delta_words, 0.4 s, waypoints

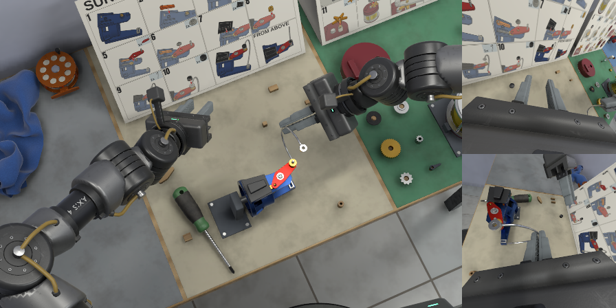R 98 1229 460, -77 62 -15, -46 -37 81, 3. L -73 1249 506, 35 63 70, 94 -27 -22, 30. Base. Camera 1372, -1 95 31, 100 1 0

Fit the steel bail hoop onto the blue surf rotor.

R left 3 down 19 near 19 tipnear 7 cw 8 tipright 6 close 3 L left 17 down 29 away 13 tipnear 18 ccw 18 tipleft 6 B500500500
